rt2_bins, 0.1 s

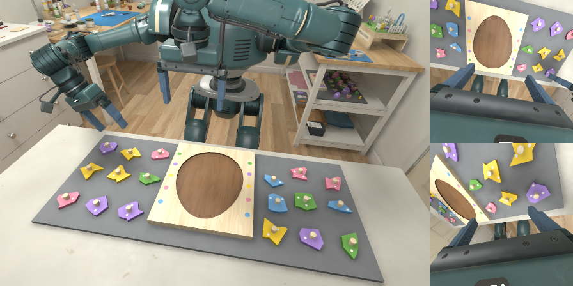R 415 -273 131, -6 47 -88, -26 -86 -44, 110. L 459 -10 275, 0 0 -100, 0 -100 0, 110. Base. Camera 885 113 529, -75 -12 -65, -19 98 4

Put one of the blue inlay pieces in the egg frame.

0 134 142 124 125 129 132 0 128 128 128 128 128 128 0 128 128 128
